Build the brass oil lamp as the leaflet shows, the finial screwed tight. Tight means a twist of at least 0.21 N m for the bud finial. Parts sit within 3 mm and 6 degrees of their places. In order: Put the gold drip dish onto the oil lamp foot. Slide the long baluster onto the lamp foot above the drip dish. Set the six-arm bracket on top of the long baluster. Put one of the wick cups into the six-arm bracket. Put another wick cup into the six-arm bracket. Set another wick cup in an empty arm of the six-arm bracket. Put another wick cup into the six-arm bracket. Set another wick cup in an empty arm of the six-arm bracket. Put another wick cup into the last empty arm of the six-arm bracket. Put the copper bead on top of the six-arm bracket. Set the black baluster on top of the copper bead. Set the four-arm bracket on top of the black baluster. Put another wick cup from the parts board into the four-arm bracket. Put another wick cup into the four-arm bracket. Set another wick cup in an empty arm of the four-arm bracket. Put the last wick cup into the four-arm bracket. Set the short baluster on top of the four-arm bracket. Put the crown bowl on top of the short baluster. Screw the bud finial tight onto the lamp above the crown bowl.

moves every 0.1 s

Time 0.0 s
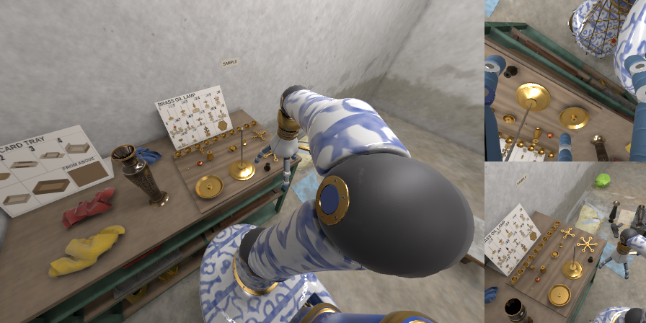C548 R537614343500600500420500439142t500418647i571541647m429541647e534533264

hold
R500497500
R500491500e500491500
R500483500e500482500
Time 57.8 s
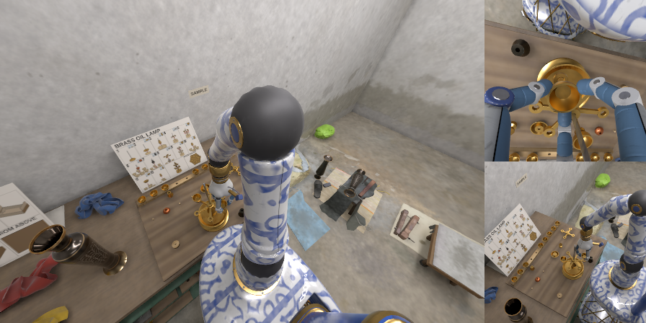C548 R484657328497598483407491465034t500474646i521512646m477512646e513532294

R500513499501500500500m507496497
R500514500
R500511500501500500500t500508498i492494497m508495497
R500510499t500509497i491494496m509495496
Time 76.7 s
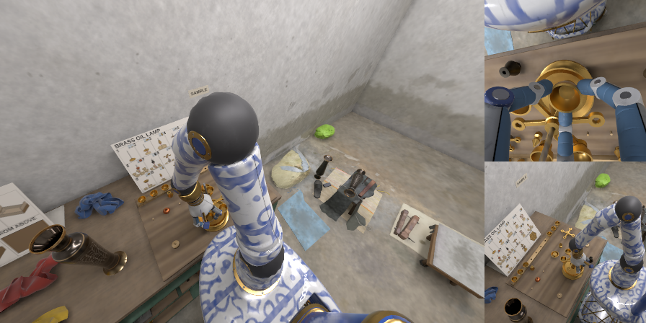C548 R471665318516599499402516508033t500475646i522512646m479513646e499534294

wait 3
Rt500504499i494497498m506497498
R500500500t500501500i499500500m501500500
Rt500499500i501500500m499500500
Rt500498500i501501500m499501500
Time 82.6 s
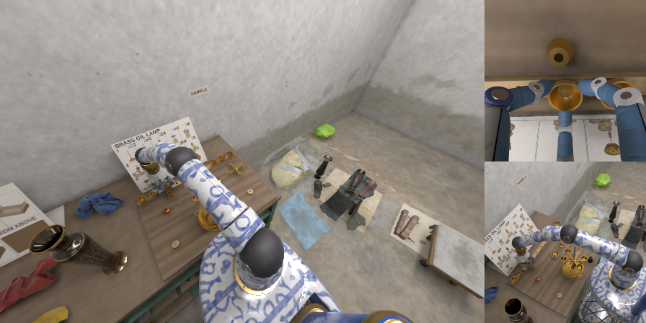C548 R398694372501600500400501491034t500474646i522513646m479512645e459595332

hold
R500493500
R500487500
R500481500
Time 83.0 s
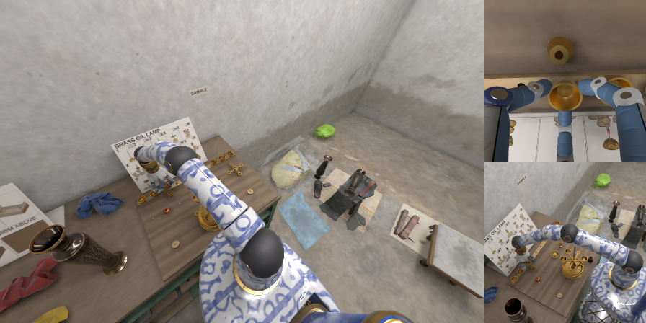C548 R397691372500600500400500491034t500474646i522513646m479512646e459593332

R502478498500501500500
R512475490500505500500
R524474480499509500500
R531471474499513500500t500507498i491494496m508496497
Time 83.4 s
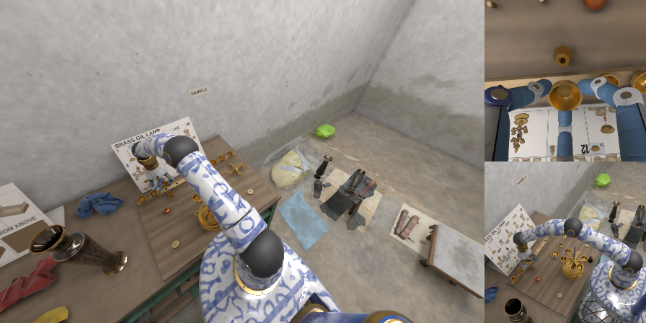C548 R401683369500600501400500496034t500474646i522513646m479512646e464579329

R534468473500516500500t500508498i490493496m509495497
R533465473499518499500t500509497i490493495m510495496
R530464474499519499500
R529468473499519499500m509495496
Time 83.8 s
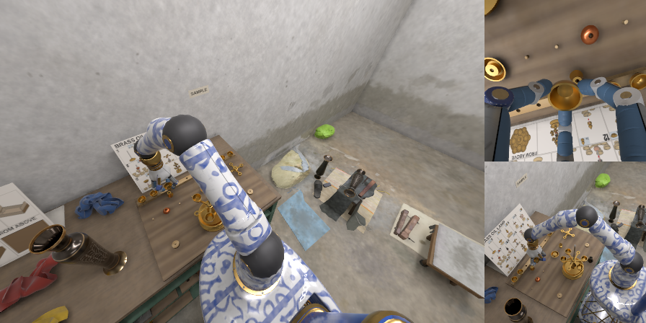C548 R416667357499600501403499523033t500474646i522512646m479512646e474558320

R531473472499519499500
R534482470499519499500
R537489468499519499500
R540493467499519499500
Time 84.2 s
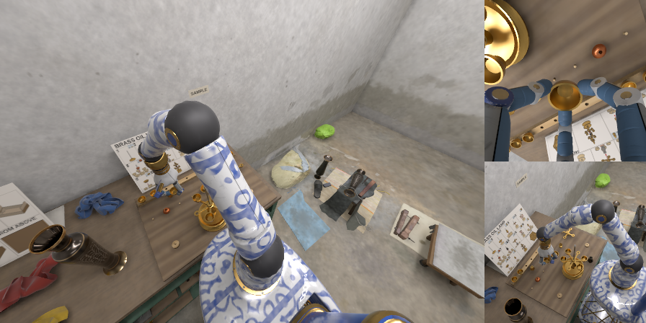C548 R431658344499600501413499550033t500474646i522512646m479512646e484544308

R542494467499519499500
R543495466499518499500
R542496467499516499500
R534499472499512499500
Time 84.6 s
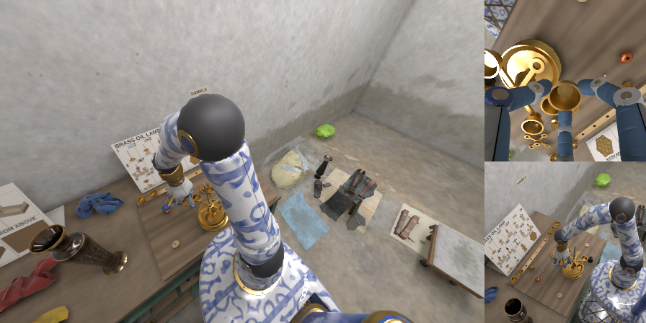C548 R447656331500600501427499569033t500474646i522512646m479512646e496536295

R526501479499509499500
R514500489499505499500
Rt500507498i492493497m507495498
Rt500506498i494494497m505496498
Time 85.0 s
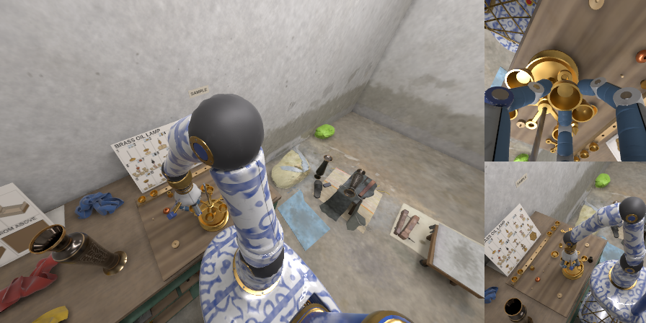C548 R456656324500600500435500576033t500474646i522512646m479512646e500533291

hold
R501501500t500506498m505497498
R501507500499500499500
R500514501499500498500
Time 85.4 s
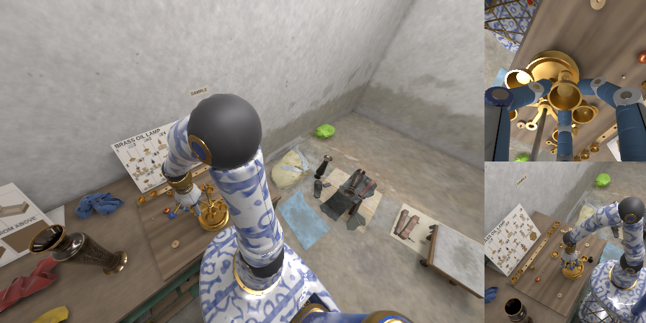C548 R456657324501600500435501576034t500474646i522512646m479512646e499534292

R499514501
R500512500
R501510499
R500509500
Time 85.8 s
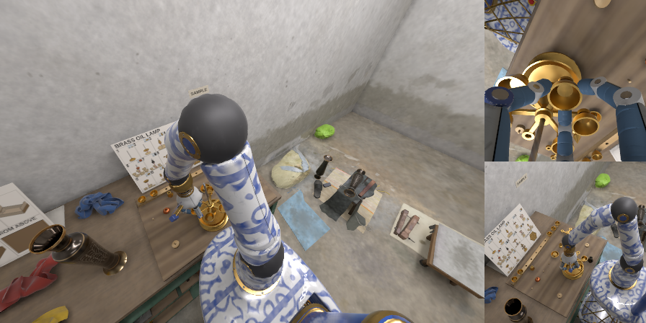C548 R456663324502600499435502576034t500474646i522512646m479512646e495536296

R499506500
hold
hold
Rt500505498i495496498m504497498
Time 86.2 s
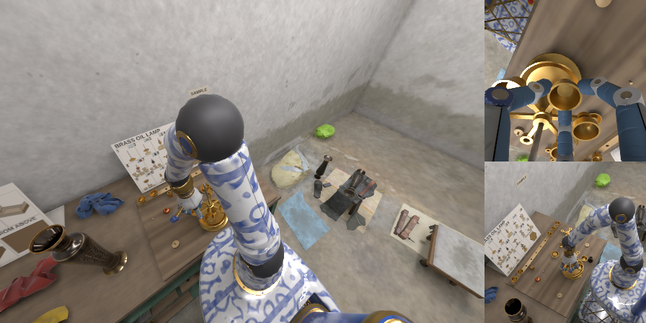C548 R456665324502600499435502576034t500474646i522512646m479512646e494536296

Rt500502499i498499499m501499499
Rt500499500i501500500m499500500
Rt500499500i501500500m499501500
Rt500498500i502501500m499501500
Rt500498500i502501500m498501500
Rt500497500i503501500m497502500
Ri503502500m496502500
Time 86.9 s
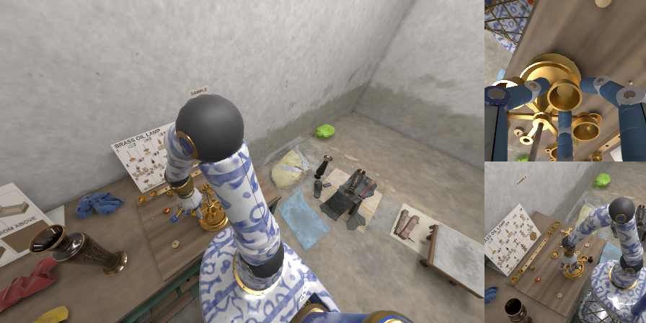C548 R456665324502600499435502576042t500470646i526514646m476514646e494536296

Rm496502500
hold
R500498500t500499500
R500489500m499501501
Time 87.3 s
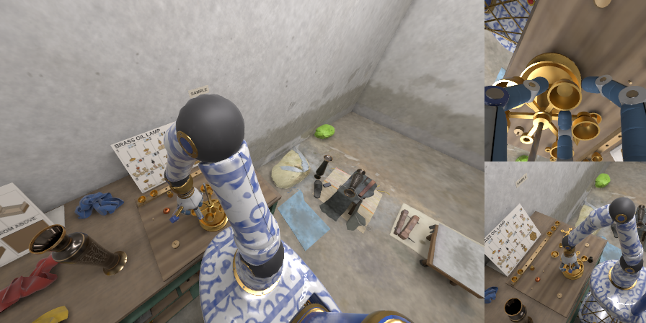C548 R456664324502600499435502576047t500469646i527515646m473515646e494536296

R499480502
R492476512
R485476525
R483479537500500500500
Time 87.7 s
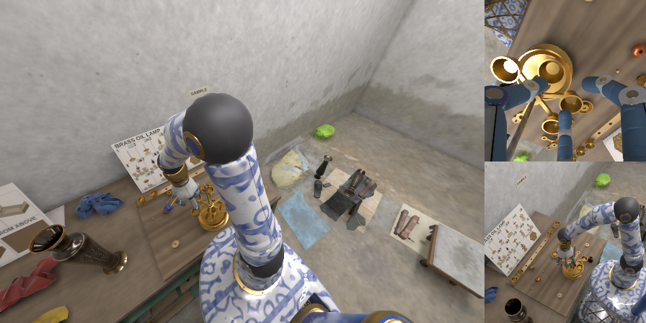C548 R452655329502600499435502576048t500468646i527515646m472516647e497535294

R486483544
R494491548
R502501550
R508510550
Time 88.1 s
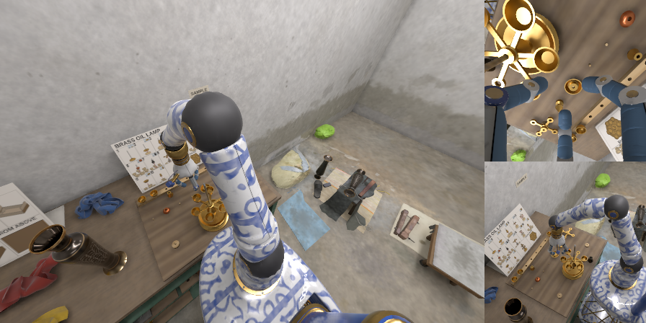C548 R449651352502600498435503576048t500468646i527515646m472516647e493539304

R511516549501500501500
R512519548
R513521547e499520534
R512522546
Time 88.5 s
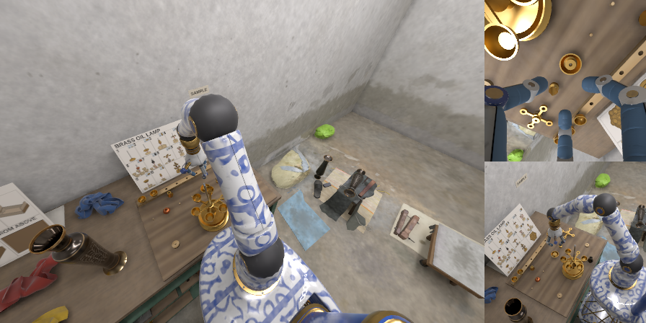C548 R454660373501600498435502576047t500468646i527515646m472516647e491547318

R511522547
R509521547
R507521547502500501500
R506521547
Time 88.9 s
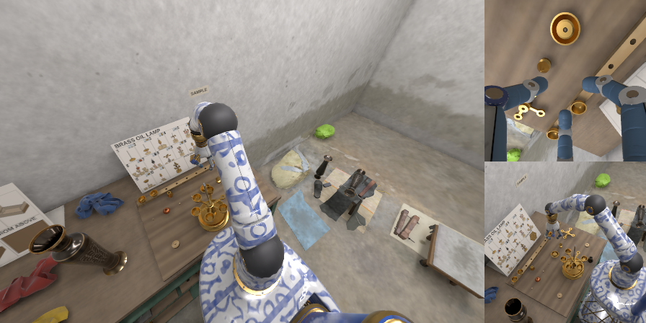C548 R458668391501600499435502576047t500468646i527515646m472516647e490560333

R505521548
R504521549
R502519546
R500516538
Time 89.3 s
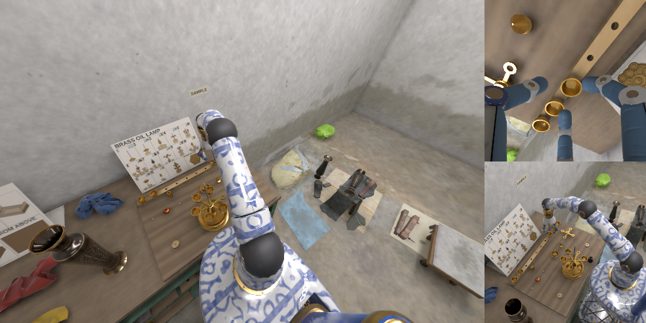C548 R459677414501600499435502576047t500468646i527515646m472516647e490578346

R499513528
R499508515
R500503505501500501500
hold
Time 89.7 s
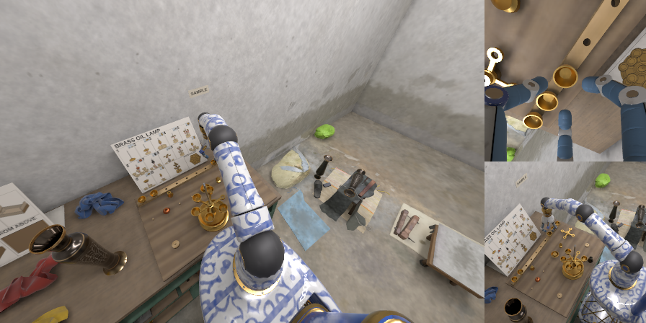C548 R459680419501600499435501576047t500468646i527515646m472516647e489588350

hold
R499510499
R499520499
R500525500
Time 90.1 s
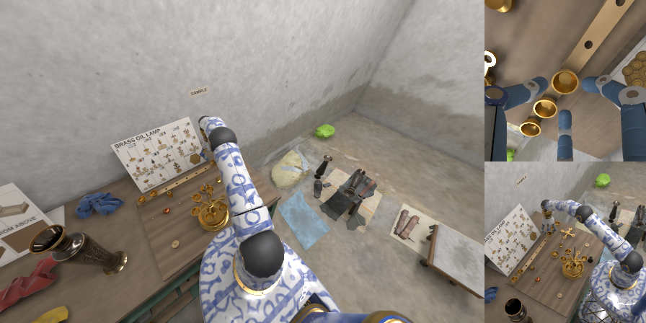C548 R459685419500600499435501576047t500468646i527515646m472516647e489590351

R500523500
R500519499
R500515500
R500508500
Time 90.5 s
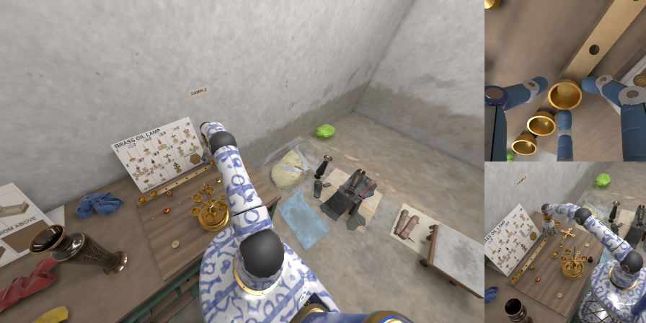C548 R459693419500600500435501576047t500468646i527515646m472516647e488595352

R500502500
hold
Rt500502501i498499501m503498500
Rt500504501i497498501m505497500
Rt500505500i496498500
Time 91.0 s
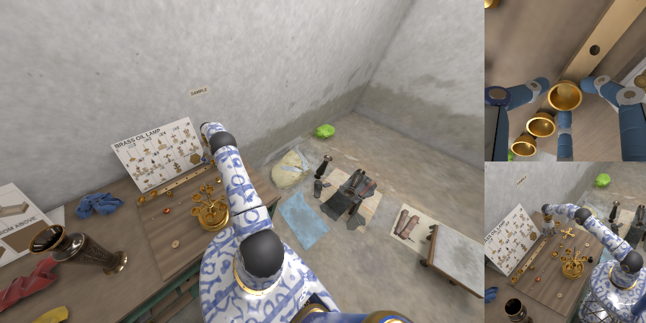C548 R459694419500600500435500576043t500470647i526515647m474515647e488596352

R500500500t500506500i495497500m505497500
Rt500503499i497498499m503498499
Rt500505498i493496497m508496497
Rt500507497i491495496m510495496
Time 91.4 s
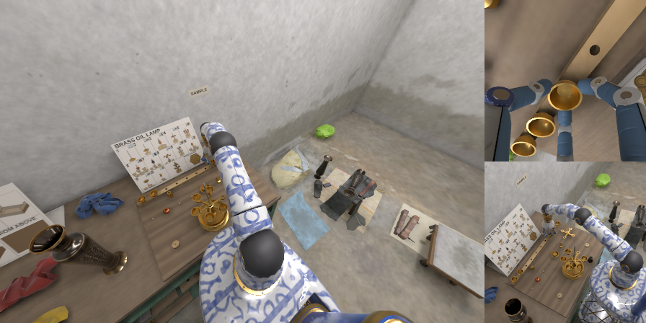C548 R459694419500600500435500576035t500474646i522512646m478513647e488596352

hold
hold
R500493500i491496497m509495496
R500487500t500507498
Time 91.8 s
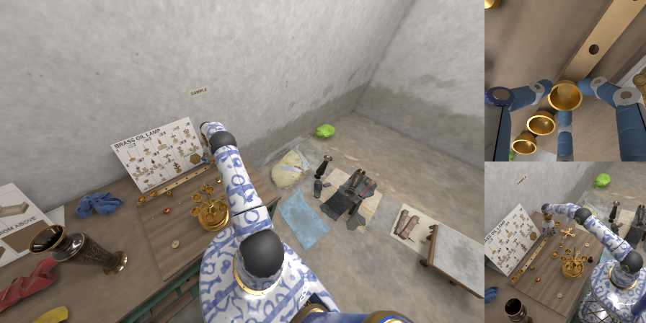C548 R459692419500600500435500576034t500475646i522512646m478512646e488595352

R500481500
R500477498i490495496m509494496
R503475486
R507475472t500507497m510494496
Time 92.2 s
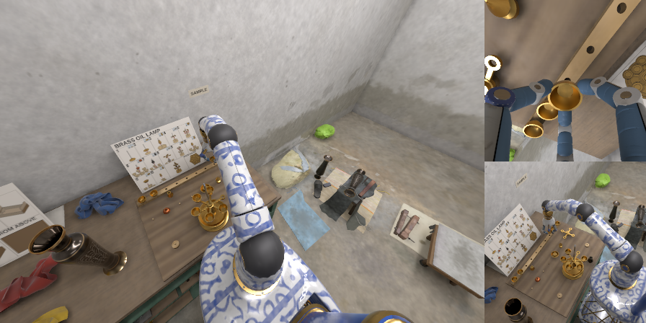C548 R460683415500600500435500576034t500475646i522512646m478512646e489586349

R511474463t500508496i489494495m511494495
R513473459t500509497i488494495m512494495
R516472458m512493495
R517472458499499499500
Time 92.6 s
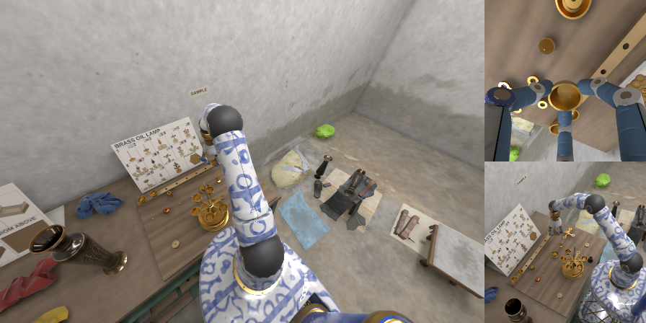C548 R465672400500600501435499576033t500475646i522512646m478512646e494564338

R518474458499497499500
R520474458499496500500
R521475459498496500500
R521476459498495499500
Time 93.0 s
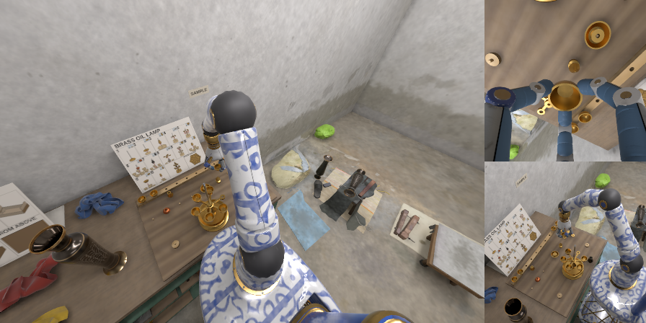C548 R474660380500600501431499572033t500475646i522512646m478512646e500548323

R521477458
R521478457499498500500
R520481456
R516486454
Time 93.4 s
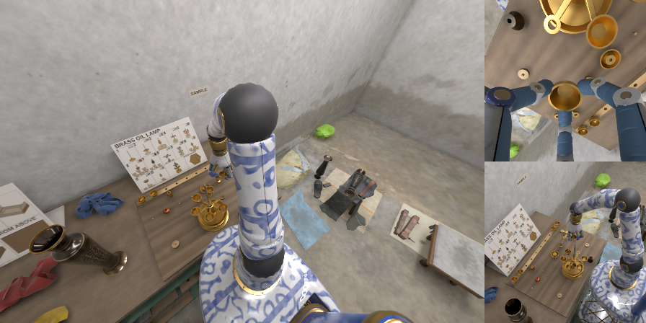C548 R482652364499600501429499570033t500475646i522512646m478512646e507537306

R507495454
R499504457
R494512469
R492516482
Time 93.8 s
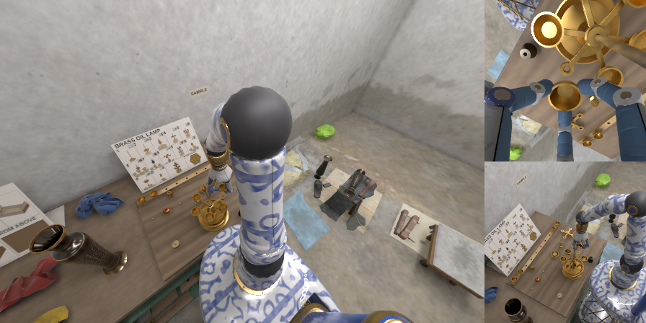C548 R483653346500600501429499570033t500475646i522512646m478512646e510533295

R494511492
hold
R500500499
hold
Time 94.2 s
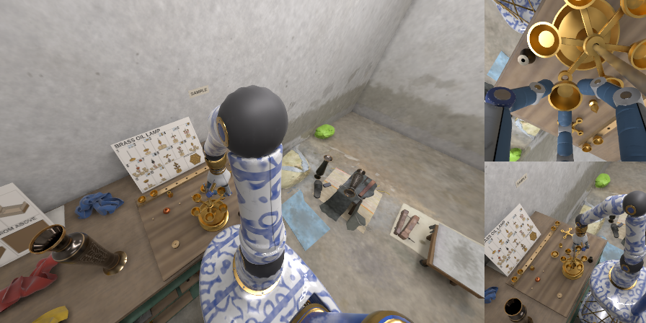C548 R482656344500600500429500570033t500475646i522512646m478512646e509533296

R500501501
R500507501500500499500
R500513501499500499500
R500514500499500499500
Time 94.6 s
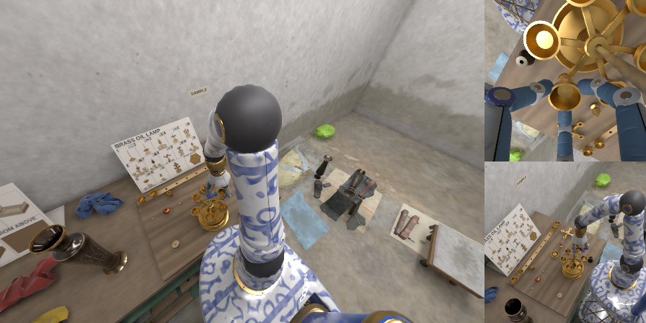C548 R482660344501600499429501570033t500475646i522512646m478512646e507534299

R500512500
R500511500
R500510500
hold
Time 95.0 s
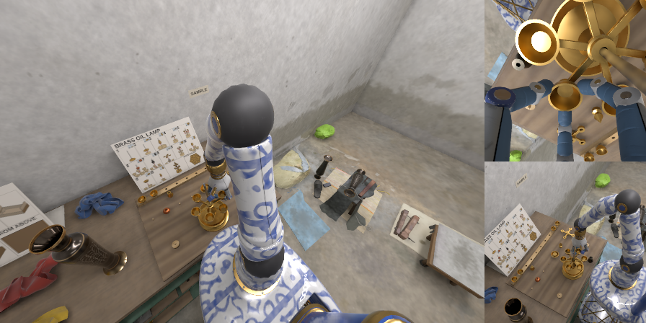C548 R482664344501600499429502570033t500475646i522512646m478512646e505536303

hold
hold
R500500500
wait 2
Rt500504498i494497498m506497498
Rt500499500i499500500m501500500
Ri501500500m499500500
Rt500499500i501501500m499501500
Rt500498500i502501500m498501500
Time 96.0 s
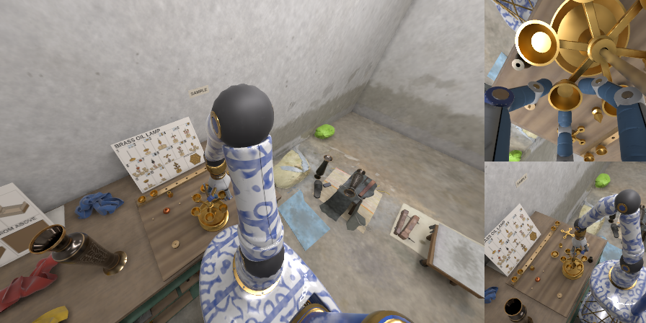C548 R482665344501600499429502570037t500473646i523513646m476513647e505536303

Rt500497500i502501500m498501500
Rt500496500i504502500m496502500
Ri503502500m497502500
Rt500498500
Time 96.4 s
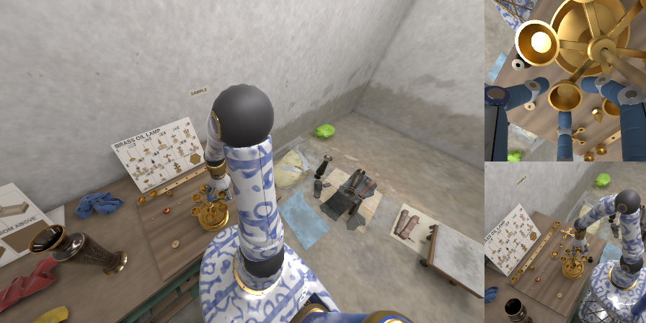C548 R482665344501600499429502570045t500470646i527515646m473515647e505536303

hold
R500495500t500499500
R500485500
R505479507
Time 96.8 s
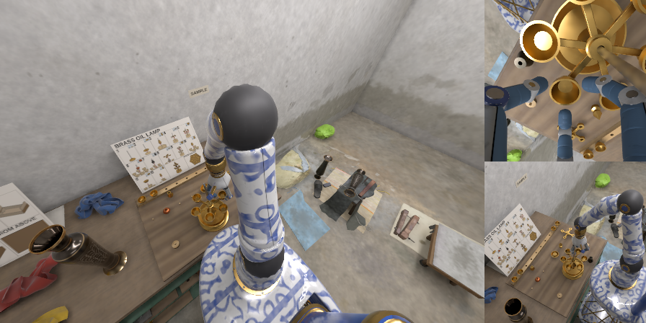C548 R482660344501600499429501570047t500468646i527515646m473515647e506535301

R514479520
R513481531t500502499i498499499m503499499
R503484537t500505499i493497498m507496498
R486488535t500501500i498499500m502499500
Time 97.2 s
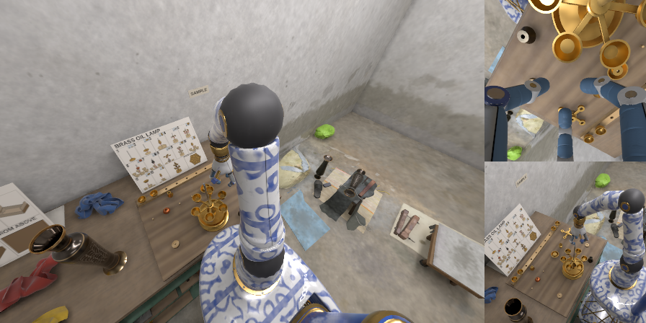C548 R485653358501600499429502570039t500471646i524514645m477513646e508535302

R469494529501502500500t500504499i495497499m505497498
R457499520501506500500t500498501i503502502m497502501
R451503511501511500500i503502501
R449507504501516501500
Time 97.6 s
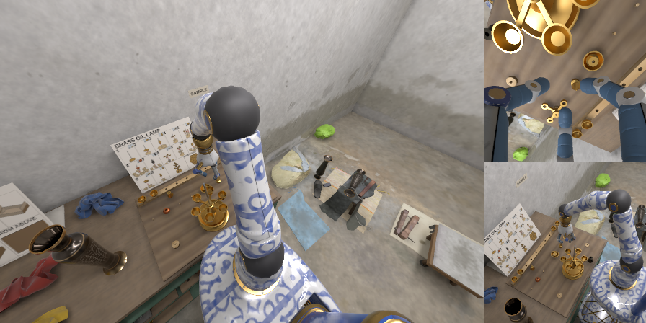C548 R466653365502600499438502578043t500470647i525515646m475515646e501540310

R449510499501519501500
R449511495502521501500
R450513491502522501500
R452515488502523502500
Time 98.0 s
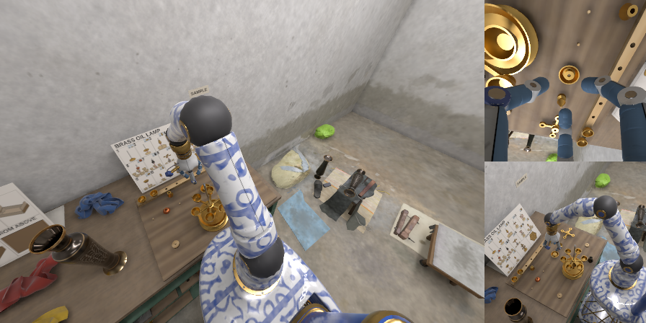C548 R444658363501600500466500594044t500470647i526515646m474515646e488545313

R453517486502525502500
R455518483502525501500
R456520480502524501500
R458522478502523501500
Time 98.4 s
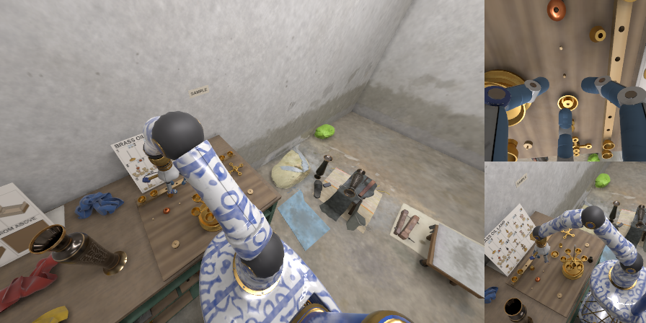C548 R424667355501600503502497600044t500470647i526515646m474515646e474552311

R461524476501523501500
R465527474501522501500
R469530472501520500500
R476529476501516500500
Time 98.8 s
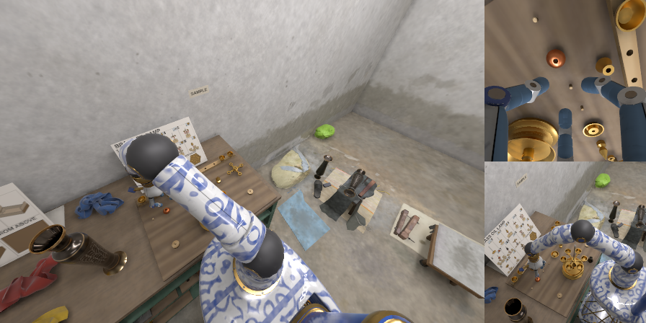C548 R410679343503600504533496594044t500470647i526515646m474515646e460561306

R485526482501512501500
R494519490501507501500
R498509496
hold
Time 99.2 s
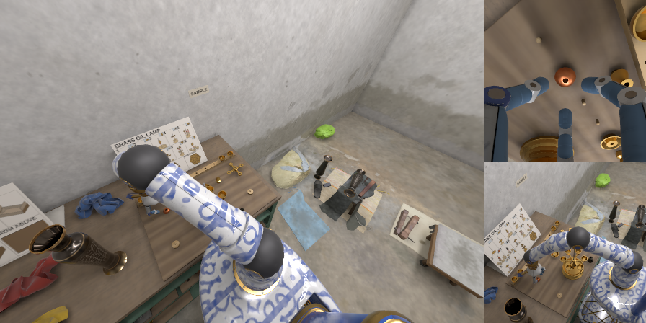C548 R407686340503600505541495591044t500470647i526515646m474515646e454566303

hold
R501499500500500500500
R501505500
R501515500
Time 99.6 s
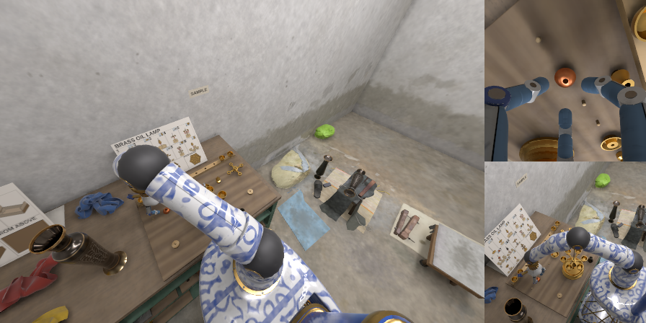C548 R407687340502600505541495591044t500470647i526515646m474515646e454567304

R501522501
R501523502
R501521501
R500517500
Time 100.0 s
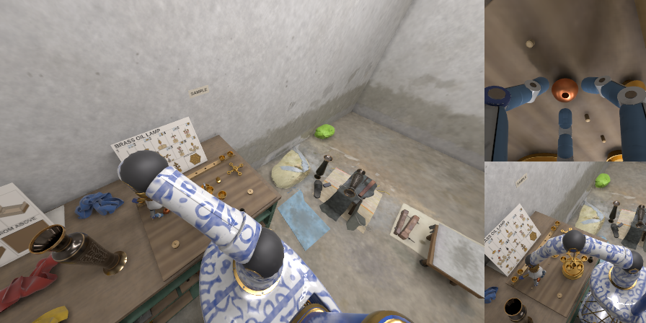C548 R408696340503600504541495591044t500470647i526515646m474515646e451573306

R500511500
hold
hold
hold
Rt500505500i496498500m504498500
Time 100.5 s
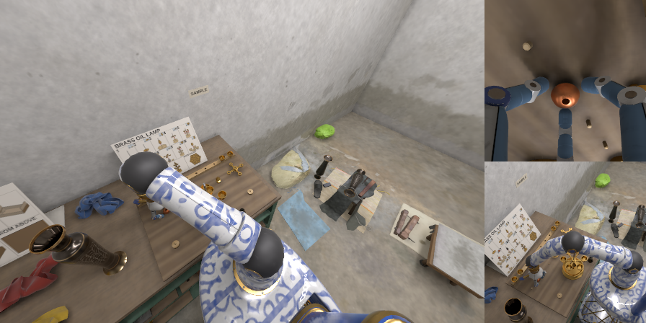C548 R408699340503600505541495591044t500470647i526515646m474515646e450575306

hold
Rt500505500i496498500m504497500
Rt500505500i496497500m504497500
Rt500504500i496497500m504498500
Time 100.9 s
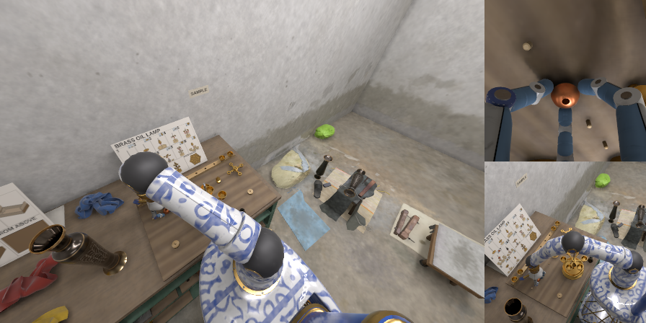C548 R408699340503600505541495591033t500476647i522513646m478512647e450575306

Rt500504498i496497498m505497498
Rt500512494i484491492m516491492
Rt500520489i475486484m525485484
Rt500521490i474485484m526485484
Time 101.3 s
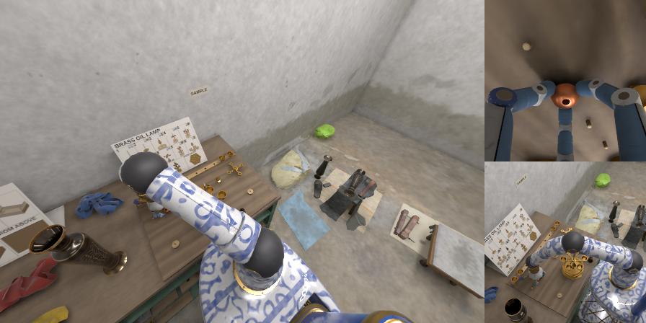C548 R408699340503600505541495591028t500478646i520512646m481511646e450575306

Rt500522489i473484482m528484481
Rt500523487i471483480m530482479
Rt500523488
Ri472483481m529482480
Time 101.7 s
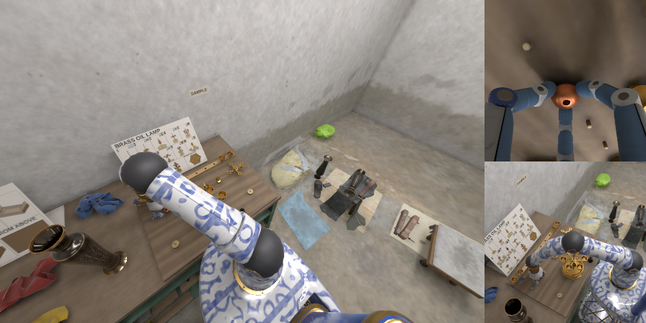C548 R408699340503600505541495591027t500479645i519512645m481511646e450575306

R500497500
R500491500
R501484500
R501479500
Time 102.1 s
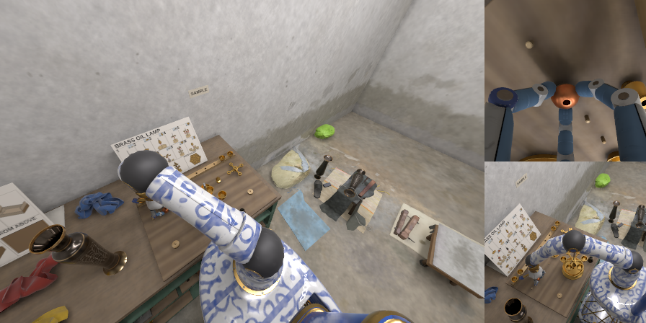C548 R408695340502600505541495591027t500479645i519512645m481511646e451572306

R505472500500502500500
R513465499500506500500t500522488m528482480
R520458497500510500500
R521452497500513499500
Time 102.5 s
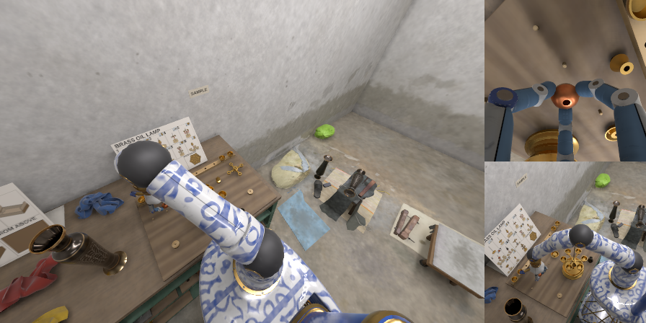C548 R413681340502600505549495587027t500479645i519512645m481511646e458561302

R519449496499514499500e527468487
R516447495499515499500
R518448495500517499500
R522450494500517499500
